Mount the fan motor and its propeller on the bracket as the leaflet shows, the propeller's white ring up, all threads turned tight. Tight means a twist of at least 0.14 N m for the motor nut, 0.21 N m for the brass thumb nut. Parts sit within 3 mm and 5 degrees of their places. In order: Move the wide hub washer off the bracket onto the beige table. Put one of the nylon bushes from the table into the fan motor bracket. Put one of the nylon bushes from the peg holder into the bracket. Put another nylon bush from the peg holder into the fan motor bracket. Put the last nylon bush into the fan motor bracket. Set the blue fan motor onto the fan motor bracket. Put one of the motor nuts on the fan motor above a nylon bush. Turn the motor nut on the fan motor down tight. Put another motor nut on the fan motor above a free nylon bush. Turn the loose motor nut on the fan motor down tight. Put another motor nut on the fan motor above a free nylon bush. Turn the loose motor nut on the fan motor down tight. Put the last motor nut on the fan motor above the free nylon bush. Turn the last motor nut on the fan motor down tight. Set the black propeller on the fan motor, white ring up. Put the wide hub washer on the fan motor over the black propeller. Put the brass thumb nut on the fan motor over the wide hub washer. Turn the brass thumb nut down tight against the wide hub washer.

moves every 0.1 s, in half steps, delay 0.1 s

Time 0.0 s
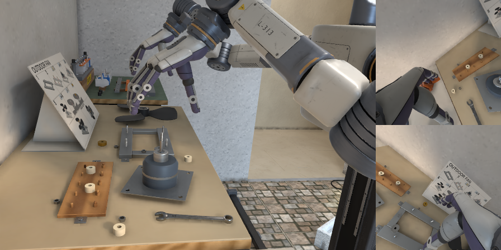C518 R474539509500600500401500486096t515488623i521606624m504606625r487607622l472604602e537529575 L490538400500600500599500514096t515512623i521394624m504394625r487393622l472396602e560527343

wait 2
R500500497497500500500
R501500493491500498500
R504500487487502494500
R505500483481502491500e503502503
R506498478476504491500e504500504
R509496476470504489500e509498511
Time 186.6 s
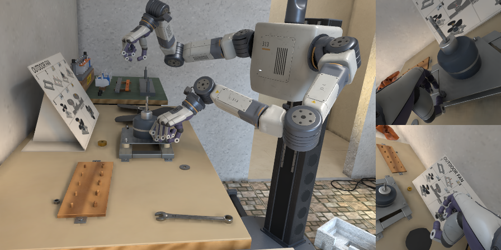C518 R453538560500600500418500442010t517529607i517565608m506544574r490540566l479539560e490537640 L487595496488599495592513536008t516470607i518437608m506456574r490460566l479461559e581563455

L559500527513500471500
L534498523510500474500t501500500
L486498509506500484500
L469498510502500491500t502500500i500502499
L477500519t501500500e477492514
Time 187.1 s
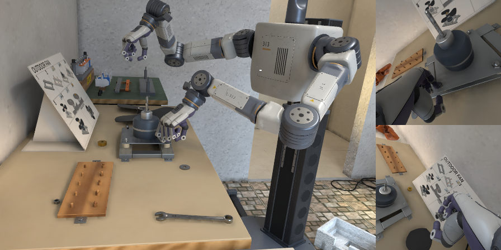C518 R453538559500600500418500442010t517529607i517565608m506544574r490540566l479539560e490537640 L492595498506600502592494538007t517469606i518436608m506456574r490460566l479461559e578561456

L491500524e485494508
L502500521i500503499
L511500518499502504500
L503500511495502512500i501504499
L467502489490500523500i501505498
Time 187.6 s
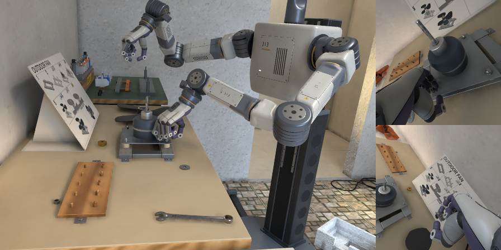C518 R453538560500600500418500442010t517529607i517565608m506544574r490540566l479539560e490537640 L491595503504600501593496536008t517469606i517435608m506456574r490460566l479461559e575561458

L441500470489500530500
L469500477490500526500i500501500
L514500491492500517500i499499501
L528502490
L520502483t497500499i500499500
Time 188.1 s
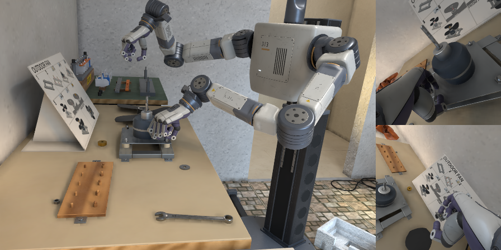C518 R453538560500600500418500442010t517529607i517565608m506544574r490540566l479539560e490537640 L486595500487599494592515536007t520469607i518438608m506456574r490460566l479461559e579563457

L507500477t496500500
L497500476t496499499
L489500479503500497500
L491500489505500491500
L512500508505500486500e490488499
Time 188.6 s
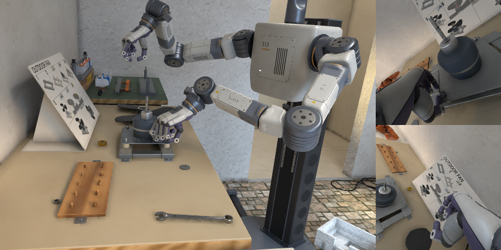C518 R453538560500600500418500442010t517529607i517565608m506544574r490540566l479539560e490537640 L487595495489599496592512536007t515469606i518437608m506456574r490460566l479461559e580562455

L528500523506500484500t501499500
L519500523t502500500
L498500514503500494500
hold
hold
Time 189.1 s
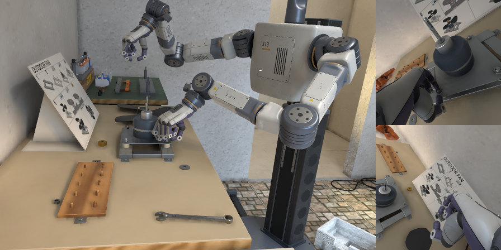C518 R453538560500600500418500442010t517529607i517565608m506544574r490540566l479539560e490537640 L489595499496600499593504536007t517469606i518437608m506456574r490460566l479461559e579561456

hold
L500500500
hold
L501502493
L508502480
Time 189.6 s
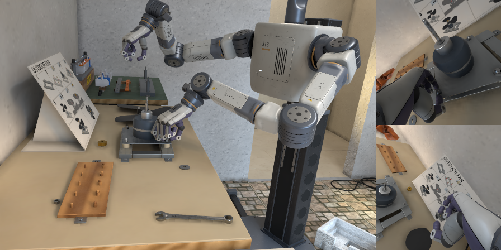C518 R453538560500600500418500442010t517529607i517565608m506544574r490540566l479539560e490537640 L489595499497600498593504536007t517469606i518437608m506456574r490460566l479461559e578561456

L519500485503500497500
L533500503504500490500
L521500516505500486500
L495500512505500486500
L476500511504500490500
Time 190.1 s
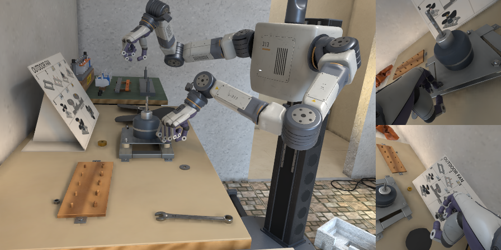C518 R453538560500600500418500442010t517529607i517565608m506544574r490540566l479539560e490537640 L493595498504600501593496537007t517469606i518436608m506456574r490460566l479461559e579561455

L478500515
L488498522
L498500523
L505500521500500503500
L511500518499500507500i500504499
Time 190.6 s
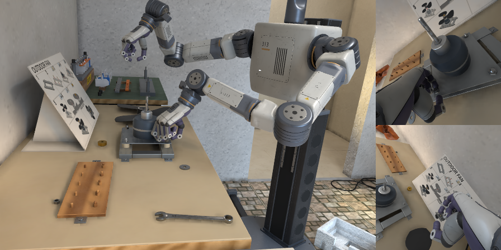C518 R453538560500600500418500442010t517529607i517565608m506544574r490540566l479539560e490537640 L491595502506600502593494537008t517469606i518434609m506456574r490460566l479461559e575561459

L486500501494500516500e503500497
L445500477489500527500i500505499e496494499
L448500471487500529500
L494500486491500522500i500499500
L527502492495500512500
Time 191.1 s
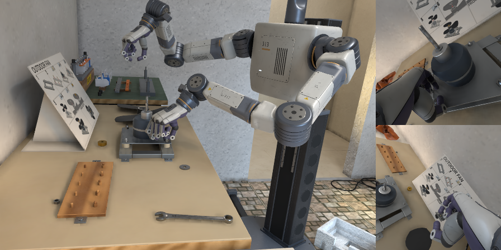C518 R453538560500600500418500442010t517529607i517565608m506544574r490540566l479539560e490537640 L484595500488599495592513537007t519469606i518439608m506456574r490460566l479461559e577562458

L526502486497500506500
L515502478
L503500476t497499500
L493500478501500499500t497499500
L488500481504500493500t497499500
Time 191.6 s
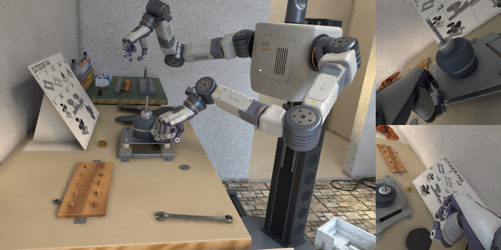C518 R453538560500600500418500442010t517529607i517565608m506544574r490540566l479539560e490537640 L487595497486599494592515536008t517470607i518437608m506456574r490460566l479461559e581562455

L513500498508500483500
L553500524511500473500t500499500
L552502529510500471500t501499500
L508500512509500478500t502500500
L473500508505500488500
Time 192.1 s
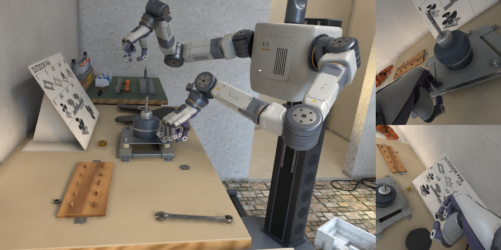C518 R453538560500600500418500442010t517529607i517565608m506544574r490540566l479539560e490537640 L494595498504600501593496537008t516469607i518436608m506456574r490460566l479461559e579561455

L471500514i500502500
L485500522i500502499e481492512
L497500524
L507500520499502501500
L511500518497502506500
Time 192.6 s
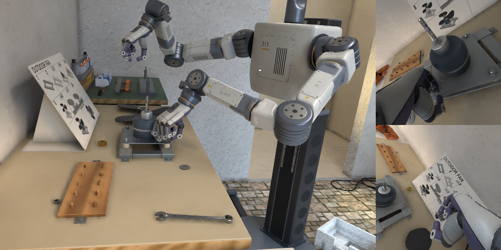C518 R453538560500600500418500442010t517529607i517565608m506544574r490540566l479539560e490537640 L490595502506600502593494537008t517469607i517435609m506456574r490460566l479461559e575560458

L487500499494500516500i501504498
L445500477489500527500i501505498
L448500471487500529500i500503499
L495500487491500522500i500499501
L527502492496500513500
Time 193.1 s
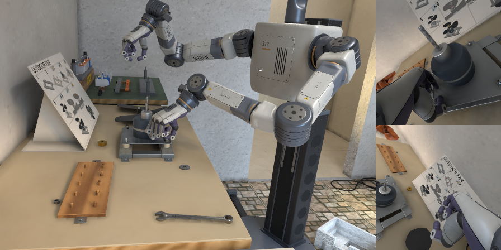C518 R453538560500600500418500442010t517529607i517565608m506544574r490540566l479539560e490537640 L484595500488599495592513536007t520470607i518439607m506456574r490460566l479461559e577562458

L526502486497500506500
L512502478t497500499
L503502476t496499499
L495502476503498497500
L489502479504498493500t496498499
